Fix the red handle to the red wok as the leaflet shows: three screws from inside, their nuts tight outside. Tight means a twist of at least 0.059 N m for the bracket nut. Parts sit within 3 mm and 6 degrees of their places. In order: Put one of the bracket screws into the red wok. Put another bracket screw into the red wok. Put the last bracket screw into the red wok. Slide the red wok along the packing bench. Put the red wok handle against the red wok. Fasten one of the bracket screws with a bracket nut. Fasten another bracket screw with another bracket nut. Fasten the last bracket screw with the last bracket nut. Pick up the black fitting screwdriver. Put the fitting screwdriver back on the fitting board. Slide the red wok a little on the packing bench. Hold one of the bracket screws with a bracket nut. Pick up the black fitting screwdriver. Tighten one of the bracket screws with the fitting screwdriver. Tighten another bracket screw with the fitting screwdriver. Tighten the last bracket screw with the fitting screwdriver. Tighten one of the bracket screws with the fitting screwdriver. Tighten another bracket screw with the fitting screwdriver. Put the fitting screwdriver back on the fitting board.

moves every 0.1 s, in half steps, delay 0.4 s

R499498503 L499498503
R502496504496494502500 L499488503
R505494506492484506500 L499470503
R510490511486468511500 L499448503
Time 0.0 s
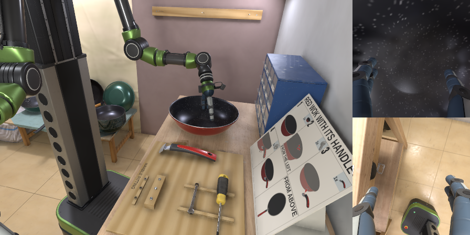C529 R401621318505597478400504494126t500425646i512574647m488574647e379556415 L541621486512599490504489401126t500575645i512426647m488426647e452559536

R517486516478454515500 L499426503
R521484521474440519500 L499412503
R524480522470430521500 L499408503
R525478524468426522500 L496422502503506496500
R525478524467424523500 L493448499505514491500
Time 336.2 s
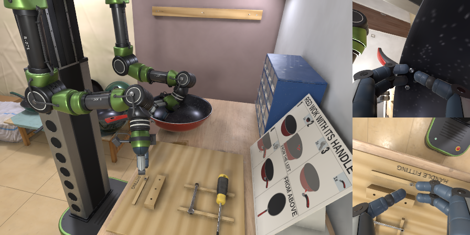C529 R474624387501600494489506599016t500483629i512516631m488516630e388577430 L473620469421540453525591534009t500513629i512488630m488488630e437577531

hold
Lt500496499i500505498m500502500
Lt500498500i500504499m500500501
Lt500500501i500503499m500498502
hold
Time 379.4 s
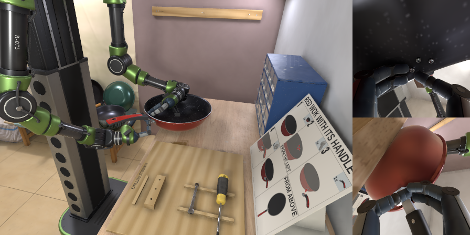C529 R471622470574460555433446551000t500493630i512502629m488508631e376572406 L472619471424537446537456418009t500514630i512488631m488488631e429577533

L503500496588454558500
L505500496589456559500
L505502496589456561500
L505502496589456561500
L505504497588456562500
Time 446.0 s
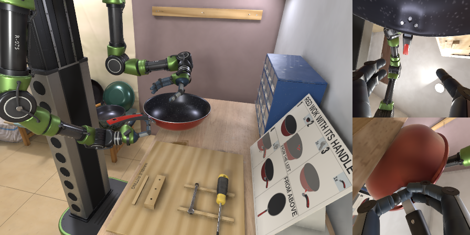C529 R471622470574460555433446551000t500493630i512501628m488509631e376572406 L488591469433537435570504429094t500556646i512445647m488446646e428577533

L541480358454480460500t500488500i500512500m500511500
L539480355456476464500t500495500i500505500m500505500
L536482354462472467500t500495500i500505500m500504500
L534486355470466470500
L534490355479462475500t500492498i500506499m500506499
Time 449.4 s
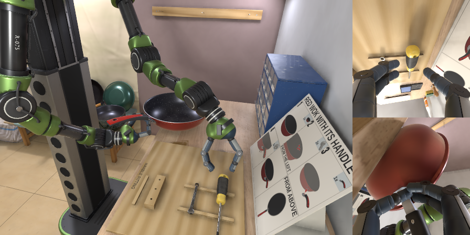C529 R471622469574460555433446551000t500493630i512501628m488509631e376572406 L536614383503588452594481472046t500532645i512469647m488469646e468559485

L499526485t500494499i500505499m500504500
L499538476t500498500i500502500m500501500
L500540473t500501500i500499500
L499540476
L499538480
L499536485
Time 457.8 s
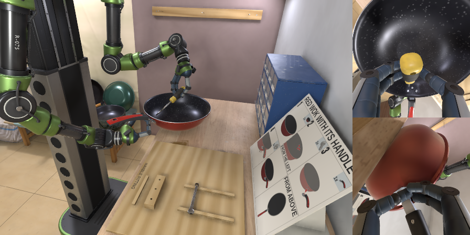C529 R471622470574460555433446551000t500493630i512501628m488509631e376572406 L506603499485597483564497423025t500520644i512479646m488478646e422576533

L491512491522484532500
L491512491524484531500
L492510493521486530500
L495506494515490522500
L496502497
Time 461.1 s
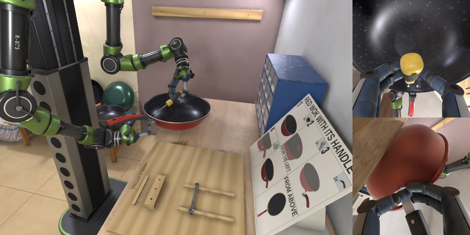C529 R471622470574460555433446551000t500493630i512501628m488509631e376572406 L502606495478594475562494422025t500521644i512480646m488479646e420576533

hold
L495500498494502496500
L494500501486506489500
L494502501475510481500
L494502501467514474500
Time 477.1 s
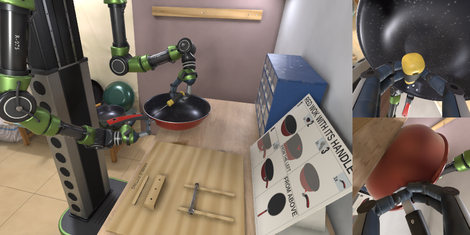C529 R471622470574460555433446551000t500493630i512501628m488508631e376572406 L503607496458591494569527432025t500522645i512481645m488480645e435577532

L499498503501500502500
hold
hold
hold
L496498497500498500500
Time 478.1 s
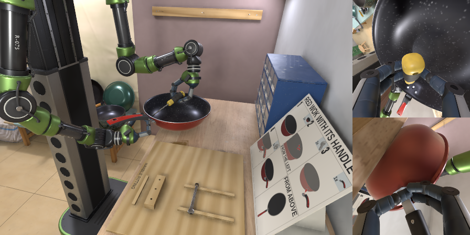C529 R471622470574460555433446551000t500493630i512501628m488509631e376572406 L503607496448585504568545442025t500522645i512481645m488480645e442577529

L495500498
L495500498
L495500498
L495500498
hold
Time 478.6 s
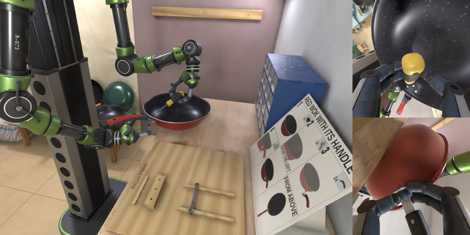C529 R471622470574460555433446551000t500493630i512501628m488509631e376572406 L502607495448586503569544442025t500522645i512481645m488480645e441577530

hold
hold
L498500501
L497500499
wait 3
L499498503
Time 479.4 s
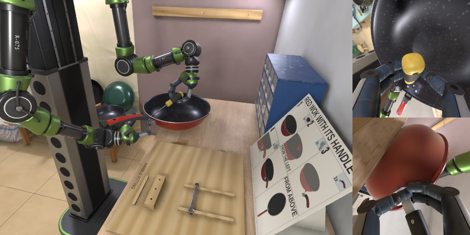C529 R471622470574460555433446551000t500493630i512501628m488508631e376572406 L502607495448586503569544442025t500522645i512481645m488480645e440577530

L503498505
L506498508
L507498510
L507498510
L505500511
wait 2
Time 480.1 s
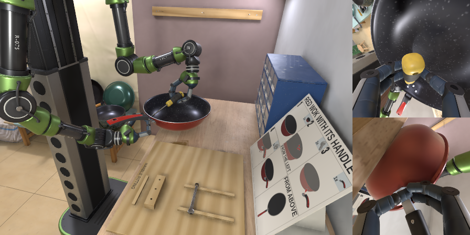C529 R471622470574460555433446551000t500493630i512501628m488508631e376572406 L502607495448586503569544442025t500522645i512481645m488480645e441577530

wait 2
L497496499
L496494495500498500500t500475489i500517494m500520492
L495496494
L493498495
L494500496
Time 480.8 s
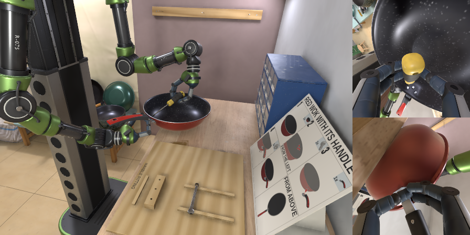C529 R471622470574460555433446551000t500493630i512501628m488508631e376572406 L503607497448586503569544442025t500522645i512481645m488480645e441577530

L494500496
hold
L495500498
L495500498
L495500498
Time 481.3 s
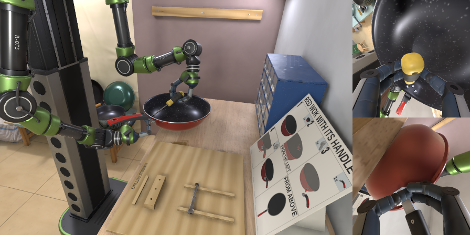C529 R471622470574460555433446551000t500493630i512501628m488508631e376572406 L503607496448586503569544443025t500522644i512480646m488479645e441577530

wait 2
L497500499
L499498503
L502498504
L503498507
L505500511
L505502511
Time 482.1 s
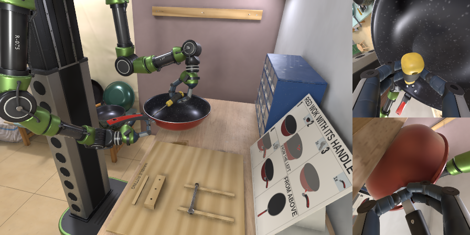C529 R471622470574460555433446551000t500493630i512501628m488509631e376572406 L502607495448586503570544443025t500521644i512480646m488479645e441577530

hold
hold
hold
L499498503
hold
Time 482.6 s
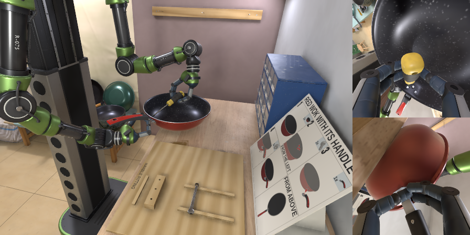C529 R471622470574460555433446551000t500493630i512501628m488508631e376572406 L503607496448585503569544443025t500521644i512480646m488479645e441577530

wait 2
L498496496500502500500
L497494493501504502500
L496496491
L495498494
L494500496
L494500496
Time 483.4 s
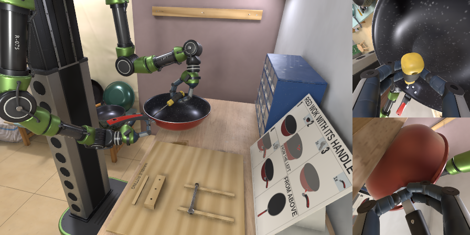C529 R471622470574460555433446551000t500493630i512501628m488508631e376572406 L503607496448586503569544443025t500521644i512480646m488479645e441577530

hold
L495500498
L495500498
L495500498
hold
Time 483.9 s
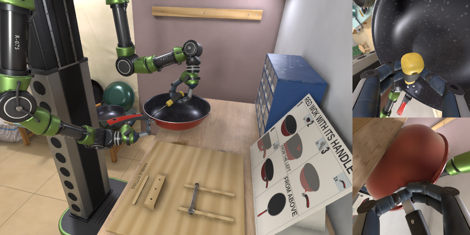C529 R471622470574460555433446551000t500493630i512501628m488508631e376572406 L502607495448585504568545442025t500521644i512480646m488479645e442577530

hold
hold
hold
L497500499
hold
hold
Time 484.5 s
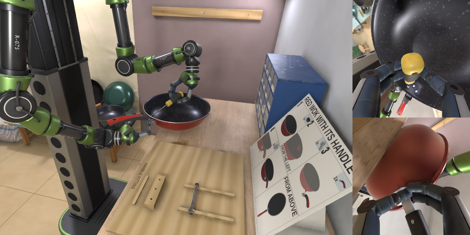C529 R471622470574460555433446551000t500493630i512501628m488508631e376572406 L502607494448585504568545442025t500521644i512480646m488479645e441577530

hold
L496498502493502495500
L496498502485506487500
L495498503476510478500
L495498503469512473500
L495498503463514469500
L495498504459516466500
L495498503459516466500
L495498503459516466500
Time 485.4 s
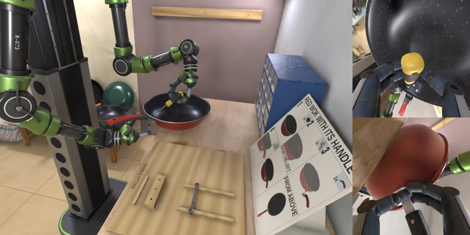C529 R471622470574460555433446551000t500493630i512501628m488509631e376572406 L502607494453588500569537437025t500521644i512480646m488479645e438577531

L495498503462514467500
L497498504466512472500
L496498502477508480500
hold
L498500501
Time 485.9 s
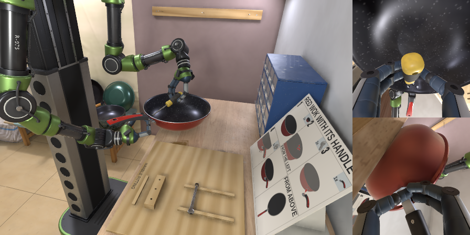C529 R471622470574460555433446551000t500493630i512501628m488508631e376572406 L502607495474594478565500424025t500522644i512480646m488479645e424576533

hold
L498500501497500499500
hold
hold
L496500502493504495500
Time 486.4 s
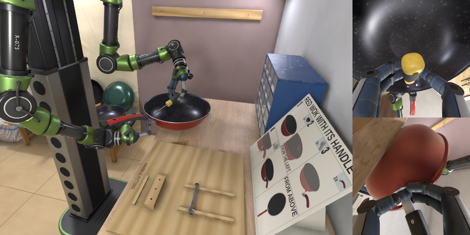C529 R471622470574460555433446551000t500493630i512501628m488508631e376572406 L502607494483593468560484422025t500522644i512480646m488479645e416575533

L496500502485506487500
L495500504474510479500
L495500504466514472500
L495500504460516468500
L495500504459516466500
L495502504457516465500
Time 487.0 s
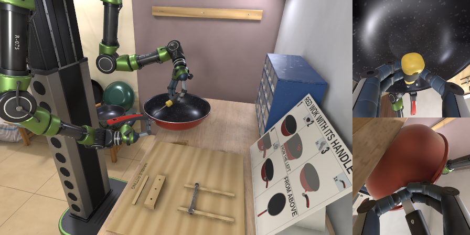C529 R471622470574460555433446551000t500493630i512501628m488508631e376572406 L502607494484592465559480422025t500522644i512480646m488479645e415575532

L497502504458516465500
L497502504460516468500
L497502504466514472500
L497500504475510481500
L498500501
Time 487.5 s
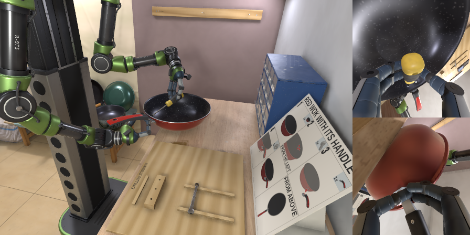C529 R471622470574460555433446551000t500493630i512501628m488508631e376572406 L501607495498583444544450425025t500522644i512480646m488479645e410573527

hold
hold
hold
L498500501493502495500
L498500501486506489500
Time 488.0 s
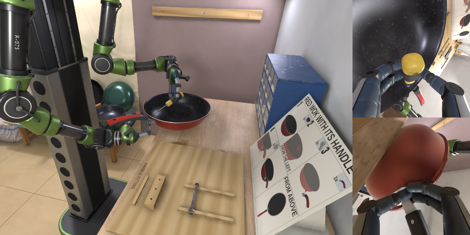C529 R471622470574460555433446551000t500493630i512501628m488508631e376572406 L501607495506569428527430435025t500522644i512480646m488479645e411573524

L496502502475510481500
L497502504467514474500
L497504504463514469500
L496502502462516467500
L498502501463514469500
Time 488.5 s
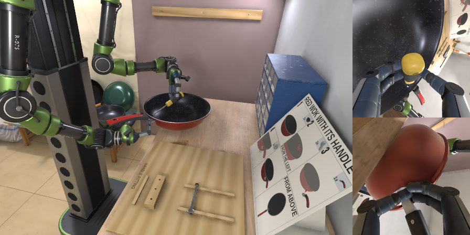C529 R471622470574460555433446551000t500493630i512501628m488508631e376572406 L502607495506567426525427436025t500522644i512480646m488479645e411573524

L498502501467514474500
L498502501476510483500
L498500501
hold
hold
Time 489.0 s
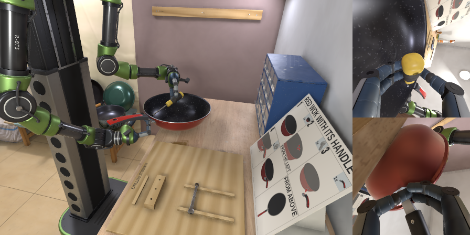C529 R471622470574460555433446551000t500493630i512501628m488508631e376572406 L501607495510546412503411454025t500522644i512480646m488479645e417575524

hold
L497498499504498503500
L497498499508496507500
L497498499511496510500
L498498501512496512500
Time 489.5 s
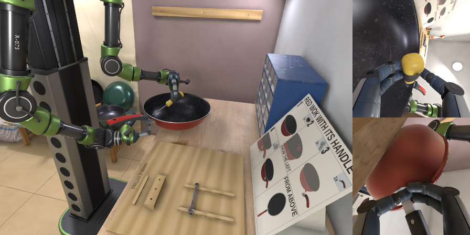C529 R471622470574460555433446551000t500493630i512501628m488508631e376572406 L501607495509536407494407463025t500522644i512480646m488479645e420576525

L501498502511496510500
L502496504
L505496506
L508496507502498504500
L508494507505496506500
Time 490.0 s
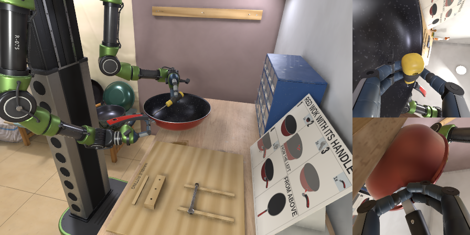C529 R471622470574460555433446551000t500493630i512501628m488508631e376572406 L501607495509542410499409458025t500522644i512480646m488479645e418575525

L507494505512494512500t500476490i500519493
L504494505519492517500
L503496501527488523500
L502496499536486529500
L501498497543482535500
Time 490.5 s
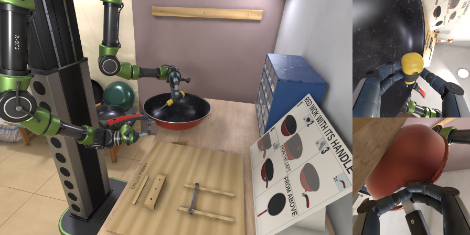C529 R471622470574460555433446551000t500493630i512501628m488508631e376572406 L503607496509547412505412453025t500521644i512480646m488479645e418575525

L501498497549480541500
L501498497551478542500
L502496499552478544500
L502496499552478544500
L502496499552476544500
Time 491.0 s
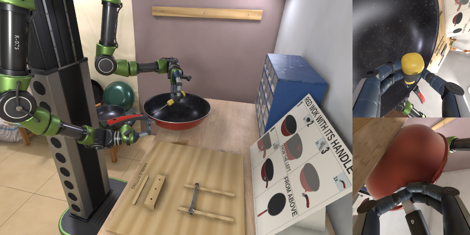C529 R471622470574460555433446551000t500493630i512501628m488508631e376572406 L503607496505567426525427436025t500521644i512480646m488479645e414574524

L504496498554476543500
L504498498554476543500
L504498498554478543500
L504498498553476545500
L504498498552476544500
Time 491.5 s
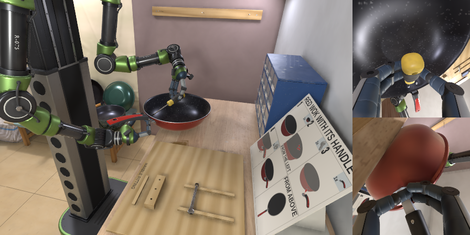C529 R471622470574460555433446551000t500493630i512501628m488508631e376572406 L503607496489589455553467422025t500521644i512480646m488479645e414574529

L504498498550478540500
L501498497547480537500
L499498498538484533500
L500498500530488525500
L500498500519492515500
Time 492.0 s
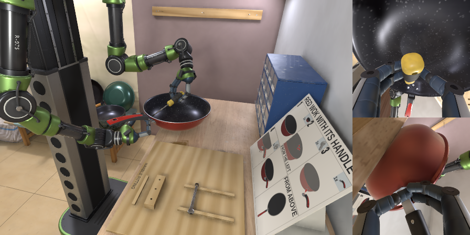C529 R471622470574460555433446551000t500493630i512501628m488508631e376572406 L503607496468593484567510426025t500521644i512480646m488479645e428577533

hold
hold
hold
hold
L497496499
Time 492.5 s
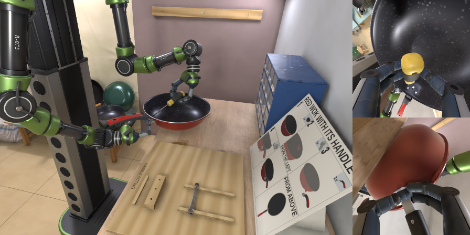C529 R471622470574460555433446551000t500493630i512501628m488509631e376572406 L503607497449586503568542441025t500521644i512480646m488479645e441577530

L496494495
L495496494
L493498495501500502500
L494500496
L494500496
hold
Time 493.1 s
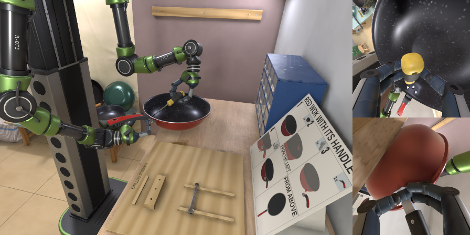C529 R471622470574460555433446551000t500493630i512501628m488508631e376572406 L503607496448586504568544442025t500521644i512480646m488479645e442577530

L495500498
L495500498
hold
L497500499
hold
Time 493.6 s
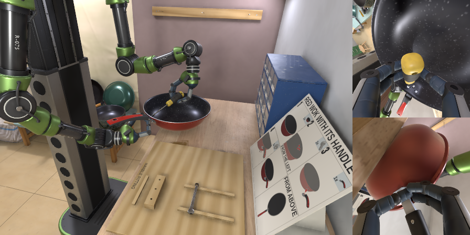C529 R471622470574460555433446551000t500493630i512501628m488508631e376572406 L502607495448585504568545442025t500521644i512480646m488479645e441577530

hold
L497500499
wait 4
L496498502490502494500
L496498502482506486500
L495498503471512476500
L495498503462516467500
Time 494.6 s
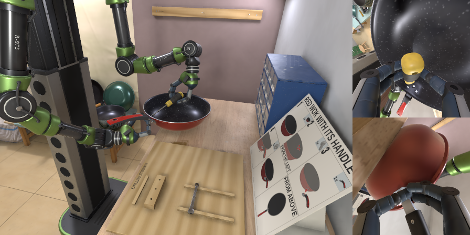C529 R471622470574460555433446551000t500493630i512501628m488508631e376572406 L502607494448585504568545442025t500521644i512480646m488479645e441577530

L493498503459516466500
L495498503462514467500
L495498503473510477500
hold
hold
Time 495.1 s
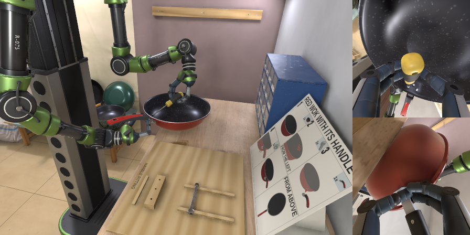C529 R471622470574460555433446551000t500493630i512501628m488508631e376572406 L502607495459591493568526432025t500522644i512480646m488479645e434577532

hold
hold
L498500501490504494500
L496500502482508486500
L495500503470512475500
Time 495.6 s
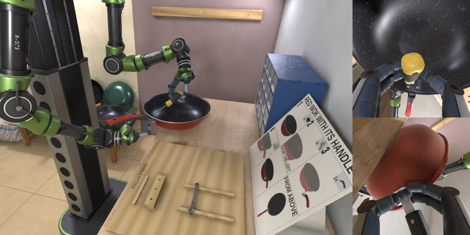C529 R471622470574460555433446551000t500493630i512501628m488508631e376572406 L502607495470594482567507426025t500522644i512480646m488479645e425576533

L495500503460516468500
L493500503457516465500
L495500503460516468500
L496500502473510475500
L498500501484506485500
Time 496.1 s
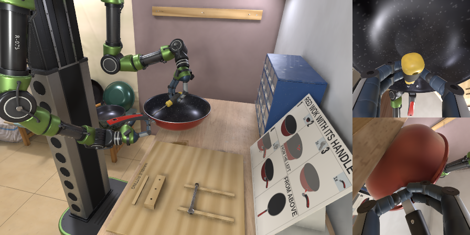C529 R471622470574460555433446551000t500493630i512501628m488508631e376572406 L502607495477594474563494423025t500522645i512480646m488480645e421576533

hold
hold
L496500502
hold
L496500502494502496500
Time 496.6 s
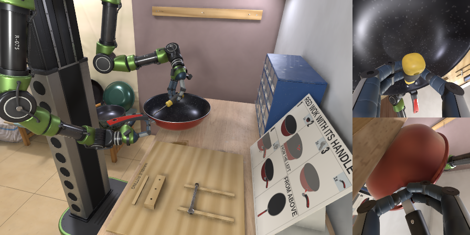C529 R471622470574460555433446551000t500493630i512501628m488508631e376572406 L502607494490589457554468422025t500522645i512481645m488480645e412574531

L496500502487506491500t500475489i500518494m500519493
L495502504478510482500
L495502504466516472500
L495504504459518466500
L495502504457518465500
L497502504464514471500
